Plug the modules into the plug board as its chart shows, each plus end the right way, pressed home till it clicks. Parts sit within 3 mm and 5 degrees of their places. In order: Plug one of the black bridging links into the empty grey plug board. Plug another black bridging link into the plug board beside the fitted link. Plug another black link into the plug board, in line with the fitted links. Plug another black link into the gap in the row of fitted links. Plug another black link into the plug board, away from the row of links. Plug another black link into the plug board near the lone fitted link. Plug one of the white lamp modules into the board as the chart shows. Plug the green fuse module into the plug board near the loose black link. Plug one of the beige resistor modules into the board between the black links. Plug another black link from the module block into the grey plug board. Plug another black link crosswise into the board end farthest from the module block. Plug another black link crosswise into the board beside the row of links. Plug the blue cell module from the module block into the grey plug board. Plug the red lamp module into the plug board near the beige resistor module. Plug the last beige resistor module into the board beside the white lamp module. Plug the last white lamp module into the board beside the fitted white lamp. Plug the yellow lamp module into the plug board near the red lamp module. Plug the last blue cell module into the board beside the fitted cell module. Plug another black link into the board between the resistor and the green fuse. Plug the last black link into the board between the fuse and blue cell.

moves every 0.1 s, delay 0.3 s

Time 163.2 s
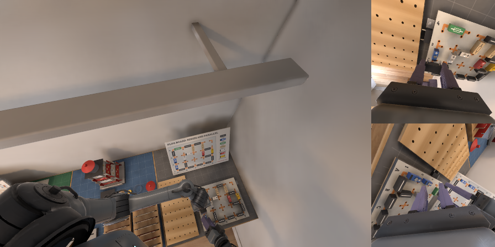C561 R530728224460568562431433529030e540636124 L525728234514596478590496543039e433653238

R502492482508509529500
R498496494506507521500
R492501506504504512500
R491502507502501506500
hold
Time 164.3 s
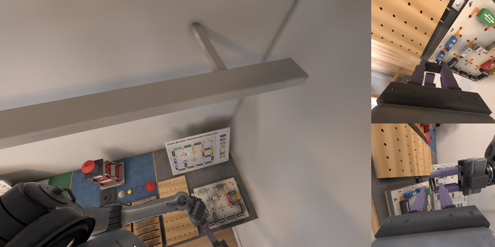C561 R528724218448529580484404525030e543639129 L523727226516595475584500554039e430652233

R487507520
R489506517500500500470
R494504509
R499501503
R500500500
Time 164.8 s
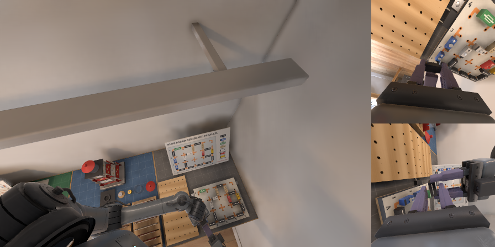C561 R524727224448529580484404525030e542642132 L523727226516595475584500554039e430652233

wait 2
R500500500 L500501499500500500513
hold
L500500500
hold
R501500498 L499499502
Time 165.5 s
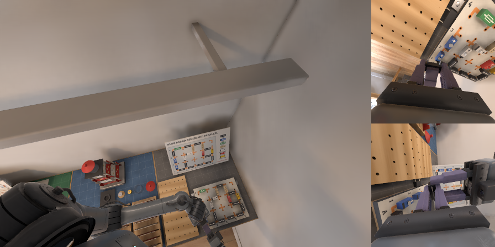C561 R523727226448529580484404525015e541643134 L523727226516595475584500554039e430652233

R506497491 L493496510
R512494486498500499500 L485492521501499501500
R518496501489501496500 L474492531502493503500
R521500521480502493500 L464495539503486506500
R518504535474503490500 L457498543505481509500
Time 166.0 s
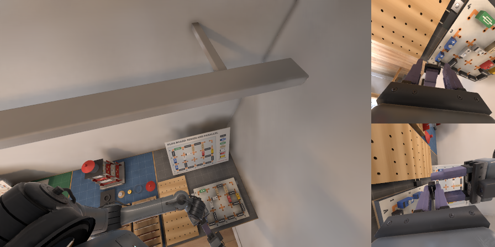C561 R524727224448529580484404525015e542642133 L522726228516595475584500554052e429652232

R515507537472504488500 L456500543506478510500
R512507536471506488500 L455501543506476510500
R512506535471506487500 L455501543507475509500
R512506533472506487500 L456501542508477507500
R512506533472507486500 L458501539507480506500
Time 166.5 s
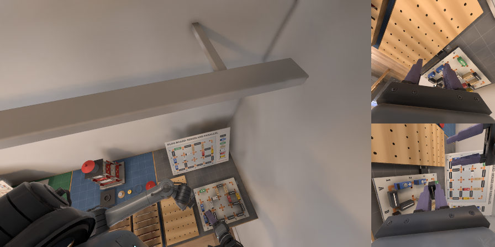C561 R534728237460568562473427563015e537644136 L500724251509599487562505578052e415650228

R512506534472507485500 L467500531505487504500
R513507535473507485500 L477500522503493502500
R512515533477506487500 L488500512
R510525528483504490500
R507528515491502494500
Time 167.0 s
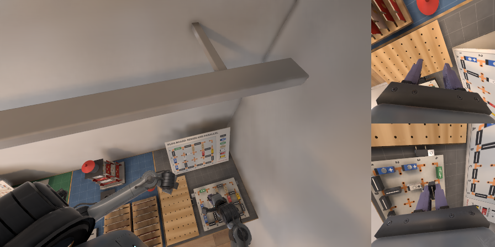C561 R541731256487597521471476593015e540652164 L479724270500600500531500595052e404647230

R503523504
R500514498
hold
R500500500500500500500 L500500501
hold
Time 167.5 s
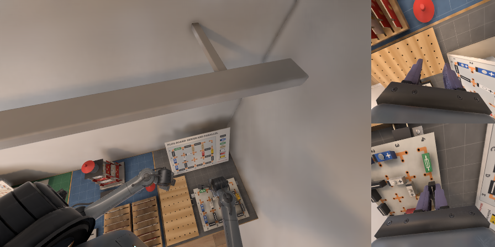C561 R545743265500600500475500597015e546652183 L477725272500600500529500596052e403646230

hold
hold
R499500501
hold
R499500500
hold
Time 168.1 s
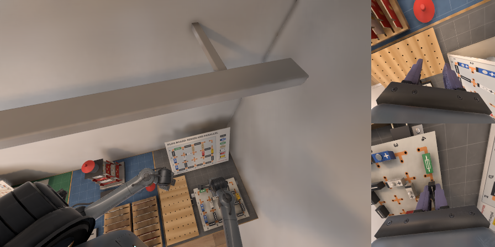C561 R545743266500600500475500597015e546652183 L477724272500600500530500596052e403646230

hold
hold
R500502501
R500504500
R500505500
R500506500
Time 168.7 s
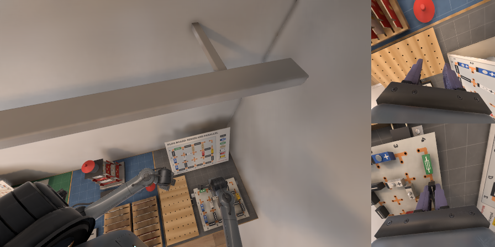C561 R544744266500600500475500597015e546652184 L477724272500600500530500596052e403646230

R500505500
R500505501
R500506500
R499505500
R499507500
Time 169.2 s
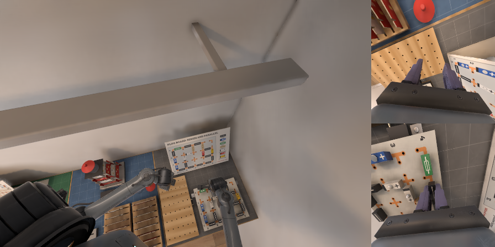C561 R544747266500600500475500597015e546652185 L477724272500600500530500596052e403646230

R499509500
hold
hold
R499505500501500500510
R499502500501500500515
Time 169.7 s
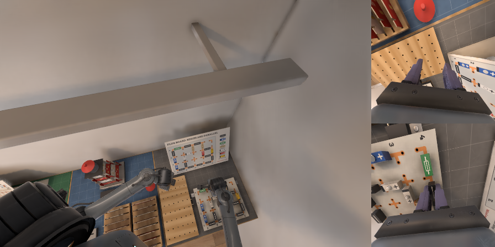C561 R544747266500600499475500597015e546652186 L477725272500600500530500596052e403646230

hold
R499501501500500499500
hold
R501498500 L502500499500500500493
R501489499 L510503494500497500500
R500478498501500501500 L519506488500494500500
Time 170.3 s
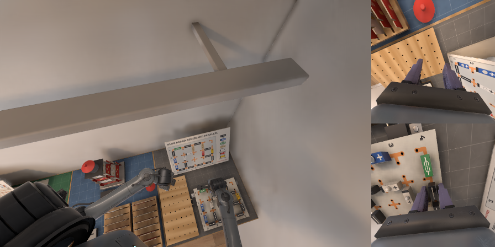C561 R544748266500600500475500597030e546652186 L477724272500600500530500596052e403646230

R497470490507498504500e496503467 L530508480500490500500
R494468478513496508500 L538509474500487500500
R493476465519494512500 L542511470500484500500
R491486460524493514500 L543512471500482499500
R490491459526493514500e488485435 L543512471500482499500
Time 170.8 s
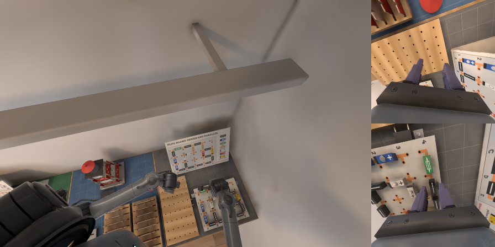C561 R543737263496600507473492596030e543653171 L487727266500600500518500598045e408649236

R491492460527493514500 L542514472500483500500
R491491461528494514500 L536522477500485500500
R490491461529494513500 L526530482500489499500
R489490459529494512500 L513530490500494499500
R490489457529495512500 L504524497
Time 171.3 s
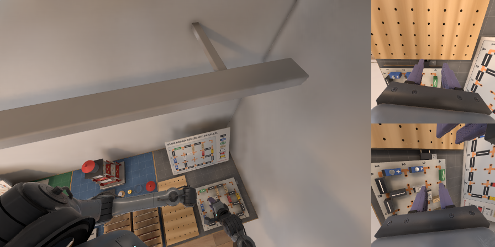C561 R538729242469582548470444577030e537645138 L510735250499600500485500599045e427653241

R489489456528496512500 L500513501
R488491459525498510500 L500504500499500500500
R487497479516499506500
R488503501507500503500 L499500500500500500500
R492503508
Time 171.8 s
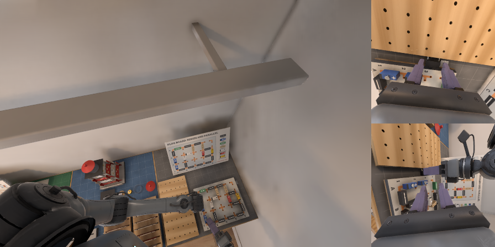C561 R532724220450540577480408535030e542638126 L515747247500600500477500597045e434653241

R497501503
hold
hold
hold
hold
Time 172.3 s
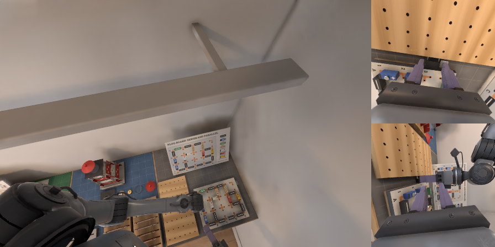C561 R528724218448530580484405525030e543639128 L516747246500600500477500597045e434653241

hold
R501500499
hold
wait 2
L500506500
L500512500
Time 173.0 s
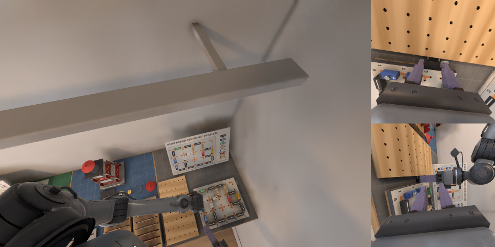C561 R528724218448530580484405525030e543639128 L515747247500600500477500597045e434653241

L500513500
L500511500
hold
L500502500
hold
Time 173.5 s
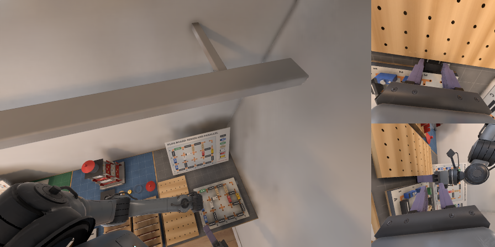C561 R528724218448530580484405525030e543639128 L515752247500600500477500597045e436653241

L500500500500501500460
L501499500500501500460
L500500501500500500460
L500500500
hold
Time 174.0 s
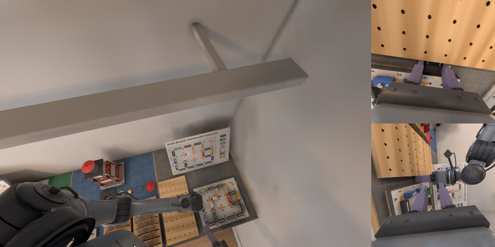C561 R528724218448530580484405525030e543639128 L515753247500600500478500598045e437653241

L500500500500500500490
L500500500500500500490
L500500500500500500490
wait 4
L500488500
L500475500
L500468498499504500500
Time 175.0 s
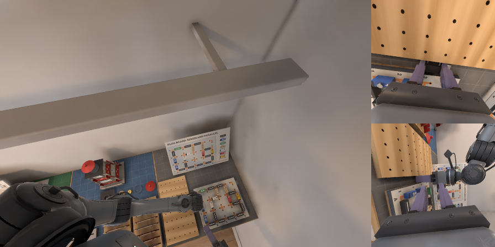C561 R528724218448530580484405525030e543639128 L515753247500600500478500598039e437653241

L502467494498510499500
L504472490497519497500
L505480487495527495500
L505486485495530495500
L506489484495530494500
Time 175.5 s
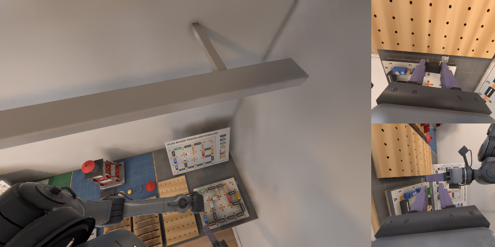C561 R528724218448530580484405525030e543639128 L516737244502600497494503600039e429653240

L507491484495531493500
L507493483496531492500e501500492
L508493482497530491500e501500495
L507493481497529490500e503500500
L507493481497528490500e503500503
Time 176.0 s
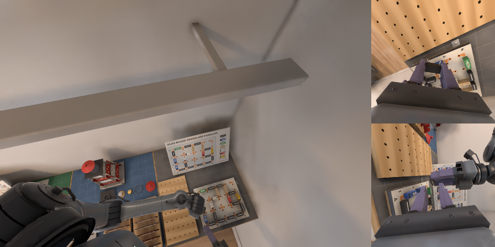C561 R528724218448530580484405525030e543639128 L519731237509599486546508589039e429653237

L507494482498524491500e504500503
L505497488499514495500
L501499496
hold
hold
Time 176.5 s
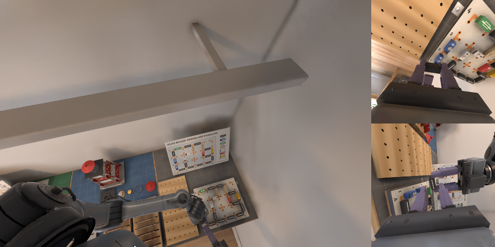C561 R528724218448530580484405525030e543639128 L523728227516596476583500555039e430653237

R494503509
R489507517
R487507521501500500500 L499500501500500500500
R489506517500500500470
R493504510
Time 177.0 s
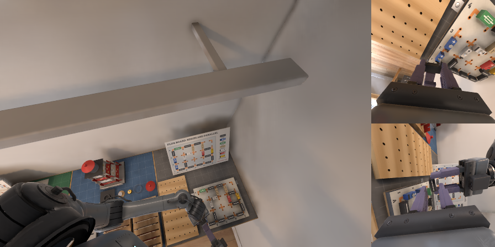C561 R526726222448530580484405525030e542641131 L523728226516596475584500554039e430653237

hold
hold
hold
hold
L500501500500500500513
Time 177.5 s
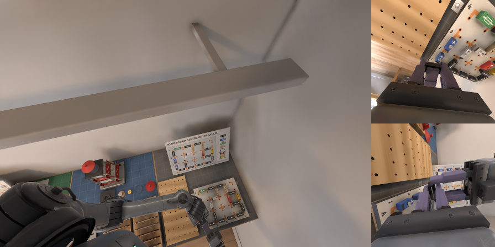C561 R523728226448530580484405525015e541643135 L523728226516596475584500554039e430653237

hold
hold
hold
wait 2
R501499498 L499499502
R507496490500499499500 L493495510
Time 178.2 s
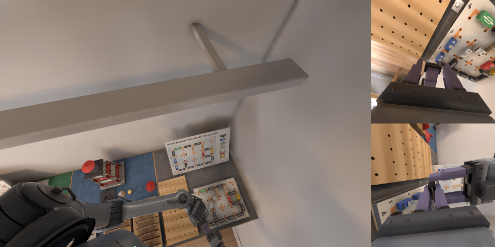C561 R523727226448530580484404525015e540643135 L523728226516596475584500554052e430653237

R512494484499499496500 L486492520500499501500
R510496497497496486500 L475492530501493503500
R504501515494492475500 L464494538503486506500
R500504525492489470500 L457498543505481509500
R499505523490488469500 L456500543506478510500
R498505521490486470500 L456501542507476510500
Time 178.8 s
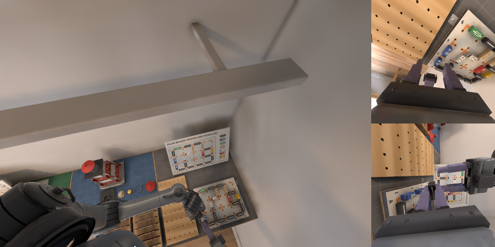C561 R527726224450540577469409527015e540639128 L515725236515596478580502560052e423652234

R497505519489484472500 L455501542507475509500
R498505519488482474500 L457500542507477507500
R499504518487481475500 L459500539507480506500
R499504518486479476500 L467500531505487504500
R498504518485478478500 L476500521503493502500
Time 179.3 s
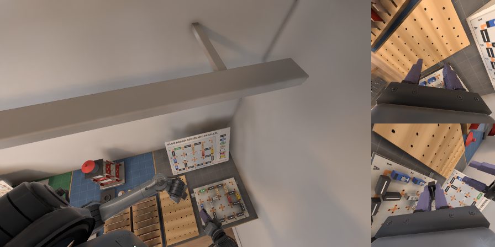C561 R526728235463574556423442526015e539641130 L493725258505600492550505587052e412649232

R499505519484478480500 L488500511
R498507520483478482500
R499514520483479484500 L501500501
R499521518485482488500
R499526511491489494500
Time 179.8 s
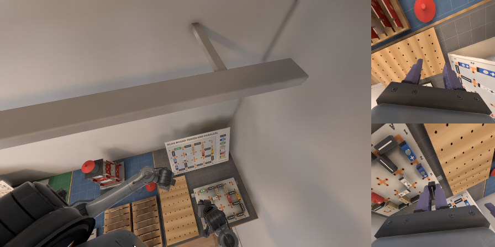C561 R525731245485596523401485499015e546649149 L477725272500600500529500596052e403647232

R499525503
R500516499500500500500
R501505500
hold
hold
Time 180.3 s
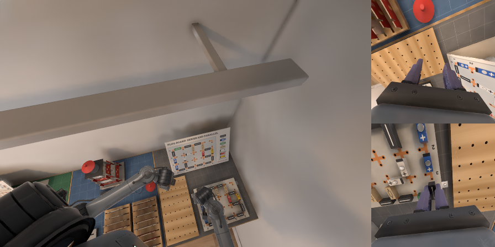C561 R524742253500600500403500474015e548652174 L477725273500600500530500596052e403647233

hold
R499501500
R499503499
R500504499
R501505500
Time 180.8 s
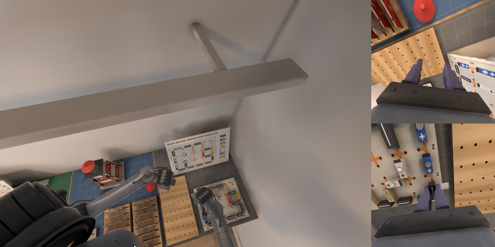C561 R525743253500600500403500475015e549652175 L477725272500600500530500596052e403647233

R501505501
R500506500
R500507500
R500507500
R500508499
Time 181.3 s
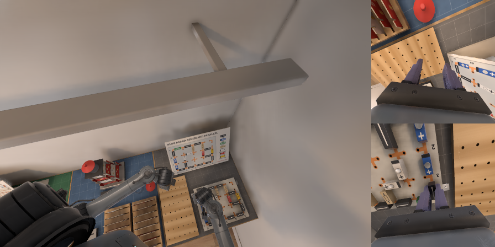C561 R525746253500600500403500475015e549652176 L477725272500600500530500596052e403647233

R500509499
R500508499
hold
hold
R500504499500500499510
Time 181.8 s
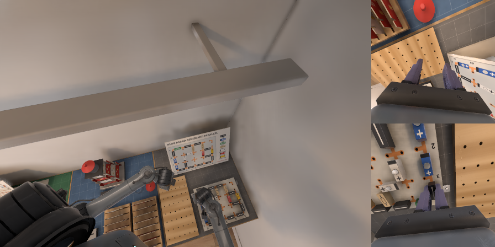C561 R525748253500600500403500475015e549652177 L477725272500600500530500596052e403647233

R500502499500500499515
hold
hold
hold
hold
hold
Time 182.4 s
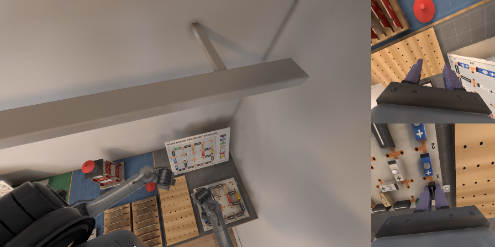C561 R525748253500600500403500475018e549652177 L477725272500600500530500596052e403647233

R500498501
R500489500
R500478499
R503468495
R508462491
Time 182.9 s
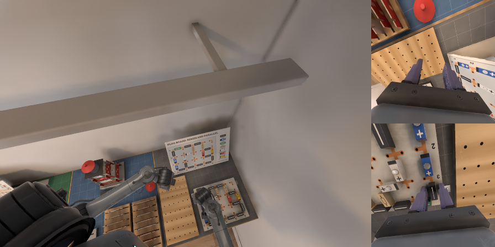C561 R525746253500600500403500475030e549652176 L477725273500600500530500596052e403647233

R515463481
R522469473
R526475468
R525479469
R521485475
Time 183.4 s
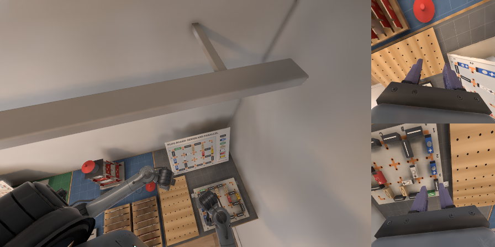C561 R531727245500600500403500475030e546651160 L477725272500600500530500596052e404647232

R515490482
R508494491
R502498497
hold
hold
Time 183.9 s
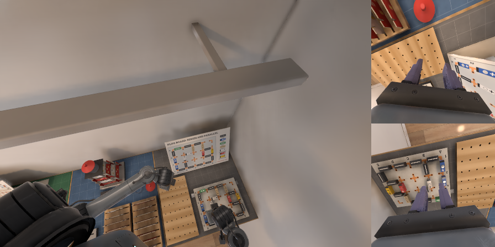C561 R540720233500600500403500475030e541649148 L477725272500600500530500596052e403647233

hold
hold
hold
hold
hold
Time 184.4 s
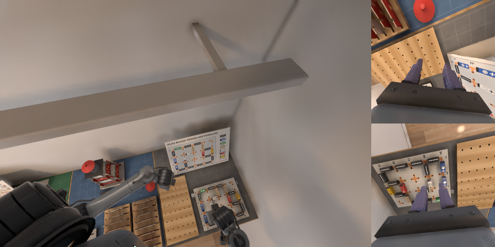C561 R540720233500600500403500475030e540648147 L477725272500600500530500596052e403647233

hold
hold
hold
hold
hold
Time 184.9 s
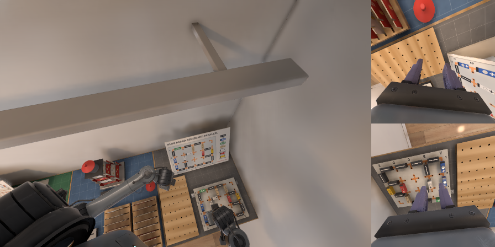C561 R540720233500600500403500475030e540648147 L477725272500600500530500596052e403647233

done
